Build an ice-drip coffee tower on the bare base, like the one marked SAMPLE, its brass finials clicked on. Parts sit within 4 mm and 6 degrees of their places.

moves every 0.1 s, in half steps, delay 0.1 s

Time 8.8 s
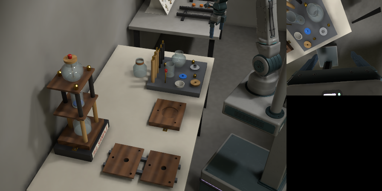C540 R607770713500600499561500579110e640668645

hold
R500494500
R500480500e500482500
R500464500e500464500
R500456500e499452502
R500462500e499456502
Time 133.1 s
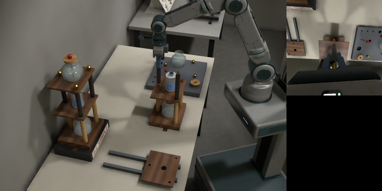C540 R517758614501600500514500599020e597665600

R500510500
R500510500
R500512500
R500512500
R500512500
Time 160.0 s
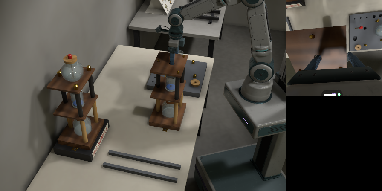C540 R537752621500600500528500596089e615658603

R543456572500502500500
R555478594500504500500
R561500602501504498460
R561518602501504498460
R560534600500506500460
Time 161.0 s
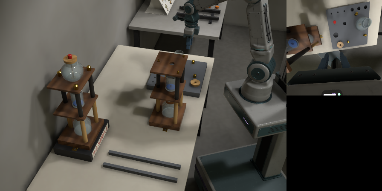C540 R561762662500600500534500594036e619658611

R532604554502506501500
R530604551502506501500
R530604551
R530604551500506500500
R530606553
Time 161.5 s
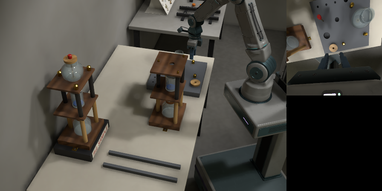C540 R569788675500600500538500592036e607665624

R530604553502506501500
R530602547
R523596534
R514588523
R507568512
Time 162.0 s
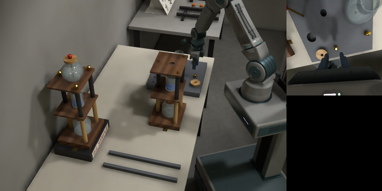C540 R576814686500600500542500591036e598678644

R503546505
R500522500
hold
R498502499
hold
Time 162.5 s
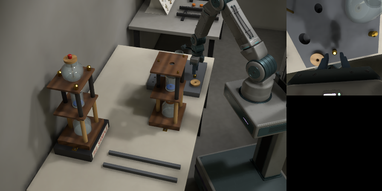C540 R576822687500600500541500591036e595685650

hold
hold
hold
R502520501
R501538502
R501542502
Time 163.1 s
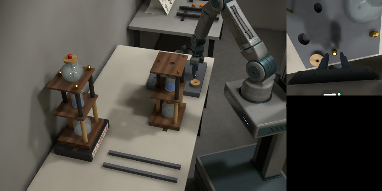C540 R576825687500600500541500591036e595686651

R499530502
R500520500
R500516500
R500510500
hold
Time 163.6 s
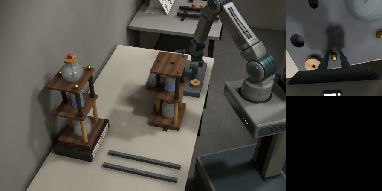C540 R576831687500600500542500591036e592692655

hold
R500500500500500500475
hold
hold
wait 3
R501474498
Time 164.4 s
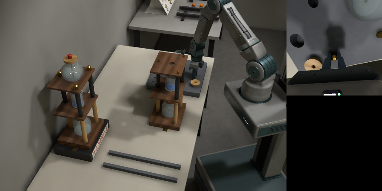C540 R576832687500600500542500591019e592692656

R499448496
R493416481
R487402467500498500500
R482396450498494499500
R478400441499490498500
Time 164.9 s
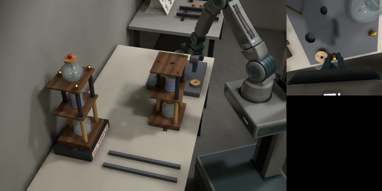C540 R574815683499600501541500591019e596681646

R477402439499488498500
R476402436500486500500
R477402437500486500500
R476402434498486499500
R476402436498488499500
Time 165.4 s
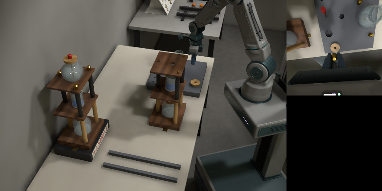C540 R569790667500600500530500595019e605666625

R475404438498488499500
R477404437500488500500
R476404436500486500500
R474404434500486500500
R473408431498488499500
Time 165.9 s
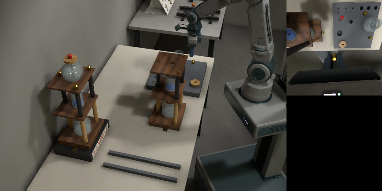C540 R563766651500600501519500598019e620657609

R471416424498488499500
R467422417498486499500
R465432410498486499500
R464440405498488499500
R463450401500488500500
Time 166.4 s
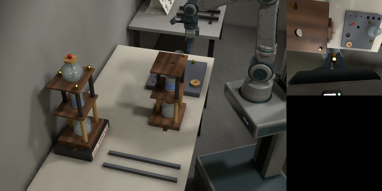C540 R555746631500600500508500600019e631655601

R461456396500486500500
R459464394498486499500
R459472394498486499500
R460476392498488499500
R461480394500488500500
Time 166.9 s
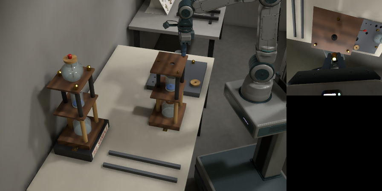C540 R546736605501600500497500600019e631655598

R467506410500492500500
R474534436
R485548466
R493540488
R500524500
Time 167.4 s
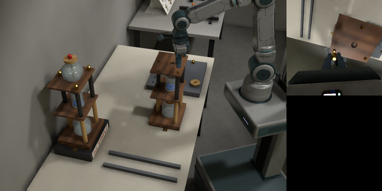C540 R539741588501600500492500600019e623656596

R502510501
hold
R500500500
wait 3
R500502500
R499506502
R499510502
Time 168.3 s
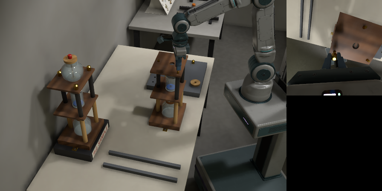C540 R539744588501600500492500600019e622656596

R501512502
R502512501
R502510501
R500510500
R500510500
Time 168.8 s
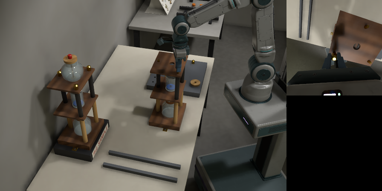C540 R539746588501600500492500600019e621656596

R500512500
R500512500
R500512500
R500510500
R500506500
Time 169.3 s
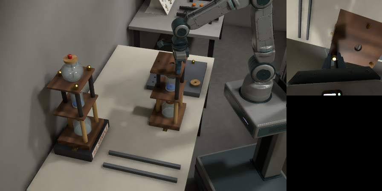C540 R539749588501600500492500600019e620656596

hold
R500502500
hold
hold
R500502500500500500513
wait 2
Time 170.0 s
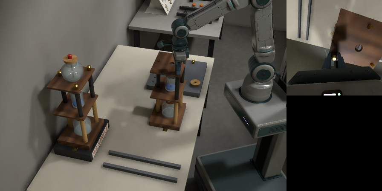C540 R539750588501600500492500600031e620657596

hold
R500492500
R500478500
R500470500
R500470500499500502500
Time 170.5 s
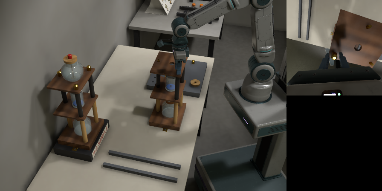C540 R539748588501600500492500600032e620656596

R500480500
hold
R500498500
R500500500500500500468
hold
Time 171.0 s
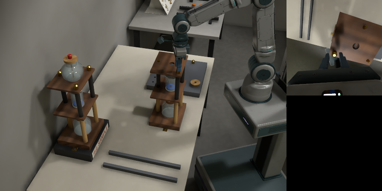C540 R539744588500600500492500600032e622656596

hold
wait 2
R499504502
R499510502
R500514500
R500516500
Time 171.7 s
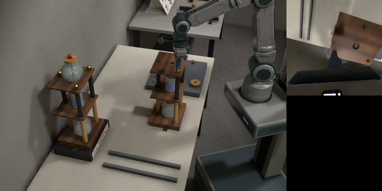C540 R539745588500600500492500600000e622656596

R500522500
R498524499
R500524500
hold
hold
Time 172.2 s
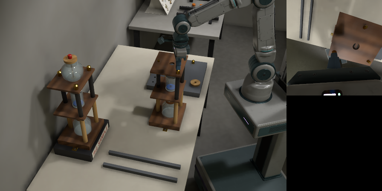C540 R539745588499600500492500600000e622656596

R499500502
R500478508
R498460541
R501458578500502500500
R499478606500506500500
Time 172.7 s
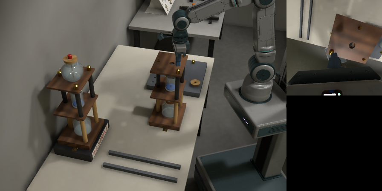C540 R539740593500600500492500600000e623656597

R497500614500508500536
R498510616500508500500
R498512616500508500500
R498518616502510501500
R498526616502510499500
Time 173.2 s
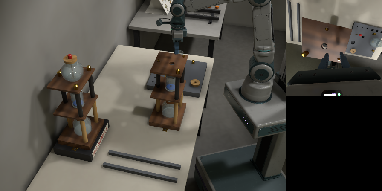C540 R539740622500600499499501600036e621656601

R499536613502510499500
R498546608500508500500e460514542
R498558604500508500500
R499564600502508501500
R497574591502510501500
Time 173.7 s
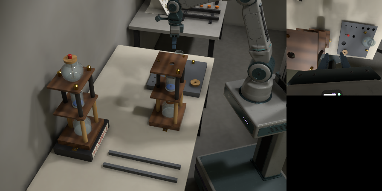C540 R538751649500600499507501600036e612659610

R497580585502510501500
R499586579500510500500
R499590577500508500500
R498592575502508501500
R498592575502508501500
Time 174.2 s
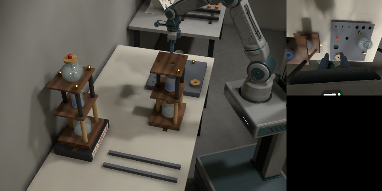C540 R538772669501600499515501599036e599668622

R498592575501510502500
R500592575499510502500
R499590573500510500500
R499590573502508501500
R497590572502508501500
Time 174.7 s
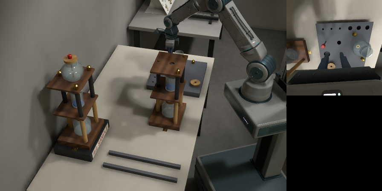C540 R537795688501600499523501597036e587681637

R500588569502508501500
R498588554
R500586535
R499570516
R500548506
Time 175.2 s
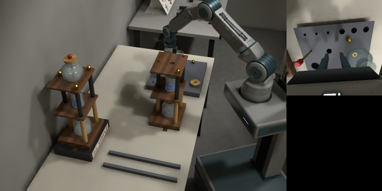C540 R537818702500600500527500596036e580699651

R499524502
R500510500
hold
hold
hold
hold
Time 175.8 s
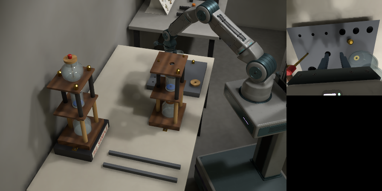C540 R537822702500600500527500596036e579703653

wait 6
R498500514
R493500529500502500500
R491500543500504500500
R487500550500506500500
R488500555500506500500
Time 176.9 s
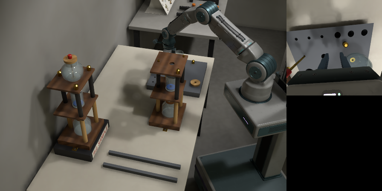C540 R535822708500600500528500596036e579706655

R486500554
R491500543500504500500
R494500527
R496500513
R496500507
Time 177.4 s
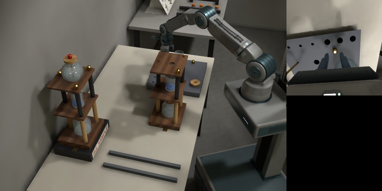C540 R533822718501600500532500595036e578715660

hold
hold
hold
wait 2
R500518500
R500538500
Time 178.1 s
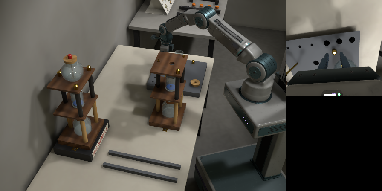C540 R532823719500600500532500595036e578716661

R500544500
R499532502
R500520500
R500514500
R500508500
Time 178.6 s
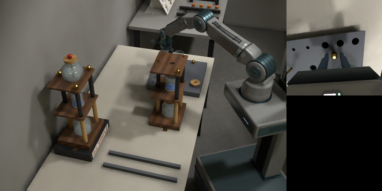C540 R532831719500600500532500595036e577721662

R500504500
hold
R500500500499500502475
hold
hold
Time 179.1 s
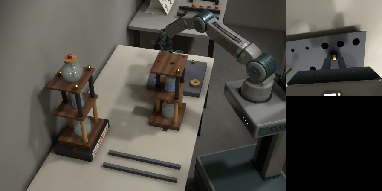C540 R532832719500600500532500595019e577722662

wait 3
R501476498
R501450496
R499416489
R497400476
R492394458
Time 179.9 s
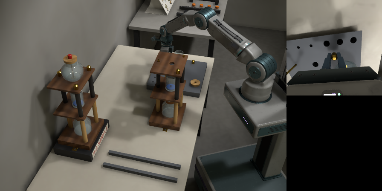C540 R532823718499600500532500595019e578715661

R491400441
R490408430499498498500
R490414424499496498500
R488416421500494500500
R488416421500494500500
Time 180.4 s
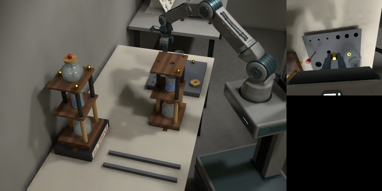C540 R530799704500600500531500595019e581695648

R488416421498494499500
R487418419498496499500
R487418419498496499500
R488418417501494498500
R488420417501494498500
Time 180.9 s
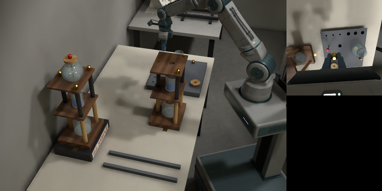C540 R527778684500600500526500596019e587679633

R487424412498494499500
R488428410498496499500
R486432408498496499500
R485434405500494500500
R485436404500494500500
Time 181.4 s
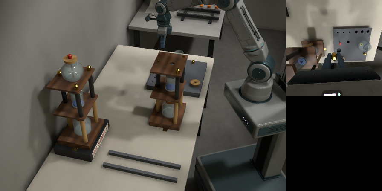C540 R524758660500600500521500598019e596668617

R486440402500494500500
R485444399498496499500
R485448399498496499500
R485448399500496500500
R485450397500494500500
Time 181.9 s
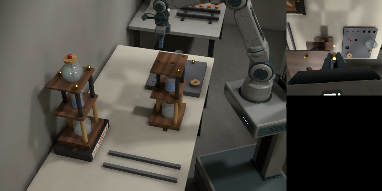C540 R521744638500600500518500598019e601664609

R485456399500494500500
R486486414
R491518434498498499500
R495538463
R498536487
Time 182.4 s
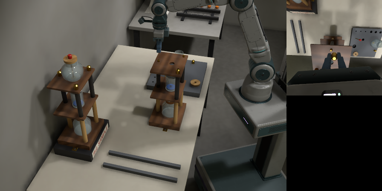C540 R517738615500600500514500599019e603662602

R500524500
hold
R500502500
R500502500
hold
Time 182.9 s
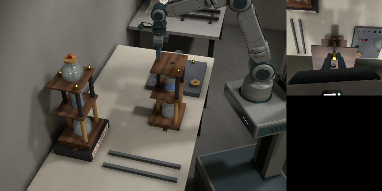C540 R517743613500600499514500599019e601663602

hold
hold
R502502501
R502506501
R500508500
R500510500
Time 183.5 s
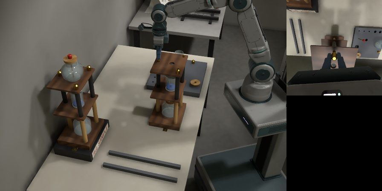C540 R517745613501600499514500599019e601663602

R500510500
R500510500
R500510500
R500512500
R500512500
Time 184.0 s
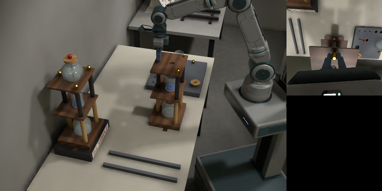C540 R517747613501600499514500599019e601663602

R500510500
R500510500
R500510500
R500508500
hold
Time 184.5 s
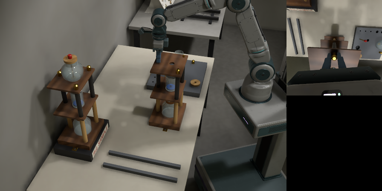C540 R517750613500600499514500599019e600663602

R500500500
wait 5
R500500500500500500513
hold
hold
hold
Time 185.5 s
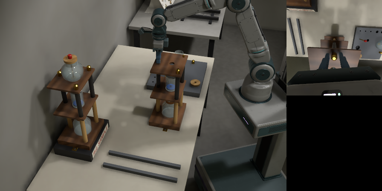C540 R517750613501600500514500599032e600663602

R500492500
R500480500
R500470500
R500472500
R500480500
R500490500
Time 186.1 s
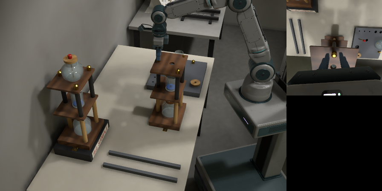C540 R517745613500600500514500599032e601663602

hold
hold
R500500500502500501468
hold
hold
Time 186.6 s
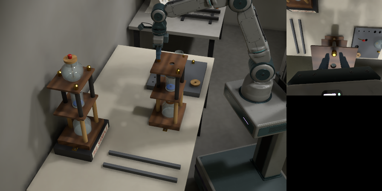C540 R517744613500600500514500599020e601663602

hold
R500502500
R500506500
R500510500
R500512500
